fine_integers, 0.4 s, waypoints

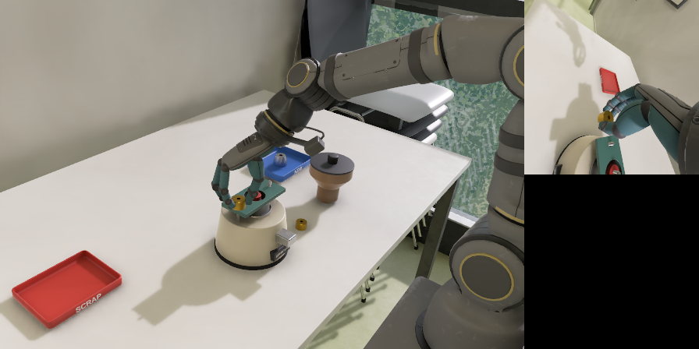R 436 79 905, -1 -1 -100, 67 74 -1, 15, tips 13 25 104, 21 52 105, 5 54 105. Base. Camera 27 594 1334, 50 -71 -50, -79 -61 6
43598,7922,90516,-11300,-29242,188,1520,1265,2539,10409,2065,5236,10518,514,5401,10531,0,0,0

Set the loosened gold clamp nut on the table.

47539,9616,88525,-19916,-24272,99,64,1464,4351,9798,1847,4419,10241,457,4459,10109,-2,1,-1
